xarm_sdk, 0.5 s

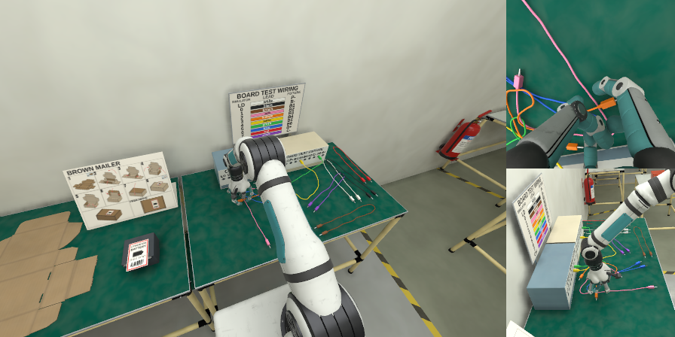R 645 0 906, -19 -10 -98, 97 13 -20, 39, tips 0 28 100, 17 -6 146, 16 22 109, -16 22 108, -18 -5 146. Base. Camera 22 160 1731, 69 -24 -68, -32 -95 0
arm.set_servo_cartesian([645.1, 0.2, 906.0, -168.5, 4.4, 98.6])
arm.set_gripper_position(212)
arm.move_thumb(0.0, 28.3, 99.6)
arm.move_index(17.4, -5.9, 146.3)
arm.move_middle(16.2, 22.2, 108.7)
arm.move_ring(-16.1, 22.0, 108.2)
arm.move_little(-17.6, -5.4, 146.4)
base.move(0.0, 0.0, 0.0)

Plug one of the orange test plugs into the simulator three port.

arm.set_servo_cartesian([657.0, 0.9, 912.6, -162.2, -3.7, 42.5])
arm.move_thumb(0.0, 28.5, 99.8)
arm.move_index(16.7, -5.8, 146.4)
arm.move_middle(15.7, 22.2, 109.0)
arm.move_ring(-15.6, 22.2, 107.8)
arm.move_little(-17.6, -5.3, 146.4)
base.move(0.0, 0.1, 0.0)
